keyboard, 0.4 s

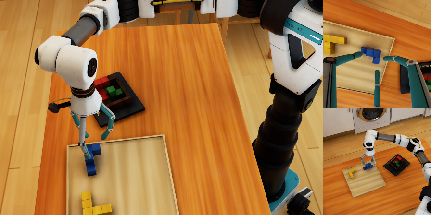R -191 958 728, 0 100 0, 14 0 99, 61, tips 0 -56 200, 23 14 199, -25 14 199. Base. Camera 1050, 0 75 66, 100 0 0

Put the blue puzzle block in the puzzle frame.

> f26 s1 x1
